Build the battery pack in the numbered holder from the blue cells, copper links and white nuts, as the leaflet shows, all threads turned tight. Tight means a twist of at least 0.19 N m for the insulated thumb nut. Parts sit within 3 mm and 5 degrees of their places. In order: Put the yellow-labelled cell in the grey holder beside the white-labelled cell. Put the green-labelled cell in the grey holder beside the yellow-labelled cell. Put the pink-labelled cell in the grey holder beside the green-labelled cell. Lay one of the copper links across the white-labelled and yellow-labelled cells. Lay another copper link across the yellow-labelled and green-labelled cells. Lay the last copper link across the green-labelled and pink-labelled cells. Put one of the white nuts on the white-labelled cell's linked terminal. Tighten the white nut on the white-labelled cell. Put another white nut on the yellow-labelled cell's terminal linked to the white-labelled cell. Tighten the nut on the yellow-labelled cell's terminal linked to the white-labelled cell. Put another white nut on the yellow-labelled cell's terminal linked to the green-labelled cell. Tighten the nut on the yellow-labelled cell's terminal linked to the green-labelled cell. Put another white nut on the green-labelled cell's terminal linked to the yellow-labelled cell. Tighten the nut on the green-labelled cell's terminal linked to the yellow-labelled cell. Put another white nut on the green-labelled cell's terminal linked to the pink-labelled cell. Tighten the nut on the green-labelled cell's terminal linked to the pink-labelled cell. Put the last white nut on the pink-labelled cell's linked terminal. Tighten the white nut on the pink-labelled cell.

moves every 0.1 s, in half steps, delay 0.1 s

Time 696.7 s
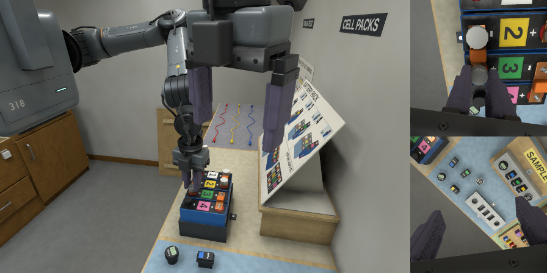C527 R509530312503600505572502431094e431465308 L490611383499600500586500449022e479503446

L504498502500620500500
L504498502499620498500
L504498502500620497500
L506498501500620497500
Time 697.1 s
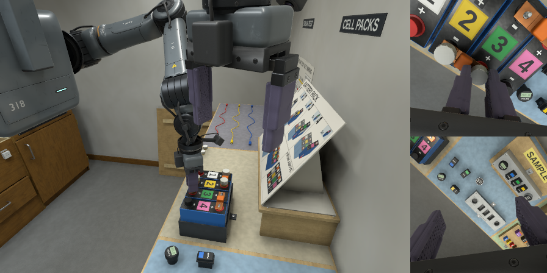C527 R509530312503600505572502431094e431465308 L490611383499600500514500401022e477496442

L506498501499620498500e495488491
L504498499499622498500e501502502
L503498500499624498500e501502502
L500498503500622500500e499496498
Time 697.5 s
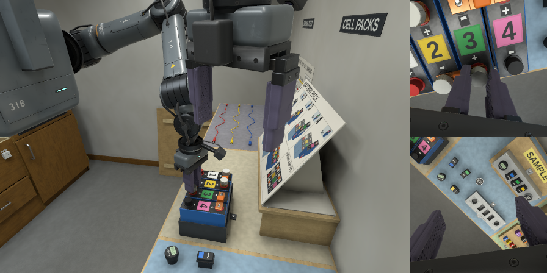C527 R509530312503600505572502431094e431465308 L490611383500600500432500427023e476494440

L501500502500622500500e500500500
L501500502500622500500e501504502
L502500503502620499500e499498498
L504500502499622498500e499496498
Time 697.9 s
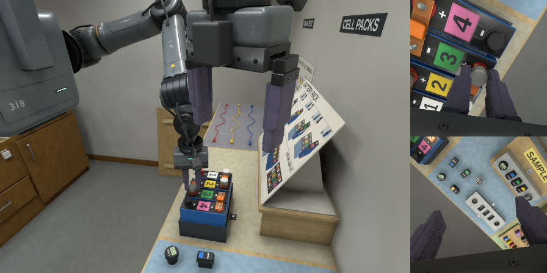C527 R509530312503600505572502431094e431465308 L490611383500600500400500508023e476494440

L503500500500622500500e500500500
L503500500500620500500e498496494
L500500497500622500500
L500500497500614500500
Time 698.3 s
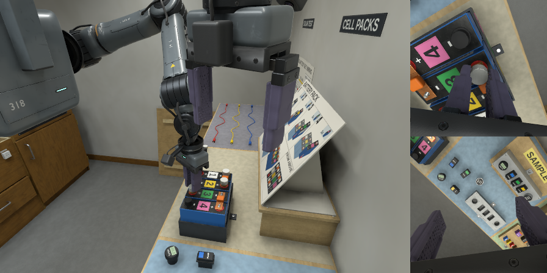C527 R509530312503600505572502431094e431465308 L490611383500600500444500583023e475493440

L500498500500572500500
hold
hold
L500498500500502500500
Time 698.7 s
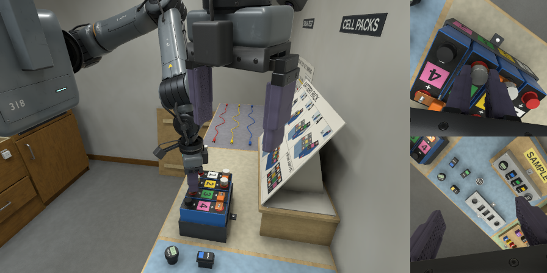C527 R509530312503600505572502431094e431465308 L490611383500600500483500599022e474490436

hold
L500498500500502500510
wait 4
L500500500
hold
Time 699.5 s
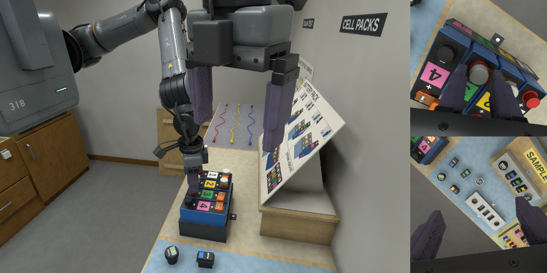C527 R509530312503600505572502431094e431465308 L490610383500600500484500599032e474489436

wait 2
L499476506500498500500
L501454514500494500506
L504454540500482500500
L505466567500470500500
